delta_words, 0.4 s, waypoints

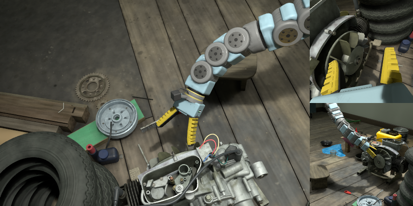R -65 914 442, -50 56 -65, -78 2 62, 92. Base. Camera 1213, -12 84 53, 99 14 0

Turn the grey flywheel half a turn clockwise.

R left 38 up 15 near 11 cw 3 B500500500
